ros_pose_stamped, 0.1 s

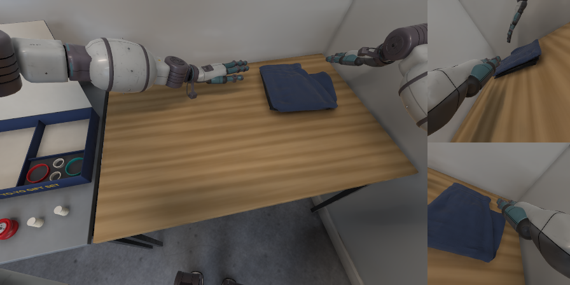R 857 -370 121, -8 5 -100, 99 9 -7, 35, tips 72 128 91, 38 177 119, 6 189 126. L 821 79 54, 28 -32 -91, -60 68 -42, 35, tips 72 -128 92, 37 -177 120, 6 -190 126. Base. Head 10 58. Camera 184 12 646, 52 9 -85, 17 -98 0
right_pose: {position: {x: 0.8569, y: -0.3696, z: 0.1210}, orientation: {x: -0.675, y: -0.737, z: 0.007, w: 0.046}}
right_gripper: {position: 0.0348}
right_thumb: {thumb_x: 0.0720, thumb_y: 0.1281, thumb_z: 0.0914}
right_index: {index_x: 0.0376, index_y: 0.1772, index_z: 0.1189}
right_middle: {middle_x: 0.0064, middle_y: 0.1894, middle_z: 0.1259}
left_pose: {position: {x: 0.8209, y: 0.0794, z: 0.0539}, orientation: {x: -0.344, y: 0.913, z: -0.203, w: 0.079}}
left_gripper: {position: 0.0351}
left_thumb: {thumb_x: 0.0720, thumb_y: -0.1279, thumb_z: 0.0918}
left_index: {index_x: 0.0375, index_y: -0.1773, index_z: 0.1196}
left_middle: {middle_x: 0.0057, middle_y: -0.1895, middle_z: 0.1262}
base: {forward: 0.0000, left: 0.0000, turn_left: 0.000}
head: {pan: 0.175, tilt: 1.020}

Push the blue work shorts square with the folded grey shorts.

right_pose: {position: {x: 0.8711, y: -0.3639, z: 0.1152}, orientation: {x: -0.708, y: -0.700, z: 0.049, w: 0.081}}
right_thumb: {thumb_x: 0.0720, thumb_y: 0.1280, thumb_z: 0.0915}
right_index: {index_x: 0.0375, index_y: 0.1770, index_z: 0.1195}
right_middle: {middle_x: 0.0064, middle_y: 0.1894, middle_z: 0.1266}
left_pose: {position: {x: 0.8209, y: 0.0794, z: 0.0540}, orientation: {x: -0.344, y: 0.913, z: -0.203, w: 0.079}}
left_gripper: {position: 0.0345}
left_thumb: {thumb_x: 0.0724, thumb_y: -0.1280, thumb_z: 0.0920}
left_index: {index_x: 0.0374, index_y: -0.1772, index_z: 0.1197}
left_middle: {middle_x: 0.0058, middle_y: -0.1887, middle_z: 0.1260}
head: {pan: 0.174, tilt: 1.020}
